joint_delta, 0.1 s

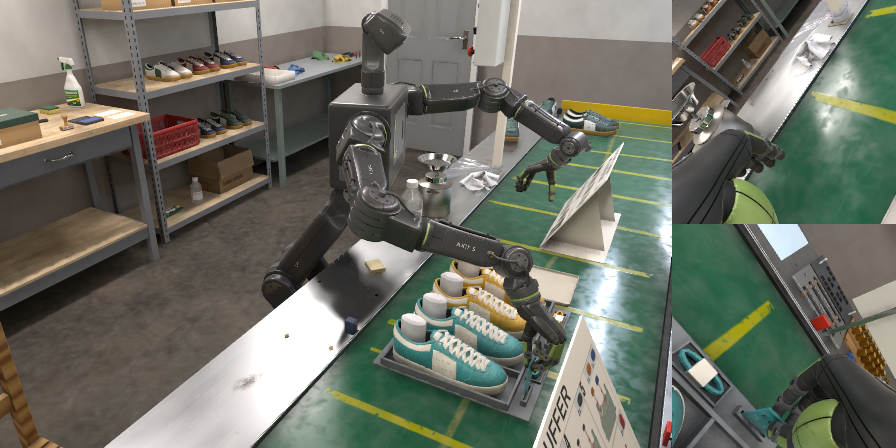R joints 63 73 -81 86 55 -52 30, 488 -519 86, -18 -23 -96, 98 -16 -15, 0, tips 15 38 125, 21 52 124, 2 49 123, -10 40 66, -22 39 60. L joints 95 24 -126 56 107 -102 165, 517 305 143, -3 -2 -100, 76 -65 -1, 94, tips 15 7 124, 21 -101 126, 4 -101 125, -13 -102 121, -28 -99 105. Torso joints 427. Base. Camera 356 -1493 837, -26 87 -43, 96 28 -1

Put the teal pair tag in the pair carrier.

R497499499495501505498500t500511497i499493497m501495497r500500500l500500500 L500500500500500500500501t500500500i500500500m500499500r500500501 B500500500
